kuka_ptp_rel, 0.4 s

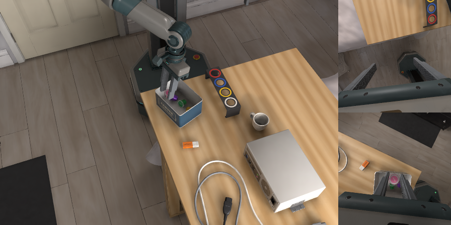R joints 107 20 -120 73 -78 79 -63, 743 -198 153, 8 -20 -98, -93 -37 0, 36. L joints 108 57 -88 126 -72 98 -110, 464 281 261, 0 0 -100, 0 -100 0, 128. Torso joints 750. Camera 1527 -364 1187, -55 12 -83, 25 97 -3

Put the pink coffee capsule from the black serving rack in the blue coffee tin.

R: PTP_REL {A1 -3.67, A2 -1.11, A3 -0.50, A4 -0.09, A5 -2.11, A6 -2.86, A7 -0.08}
R: GRIP(30.9)
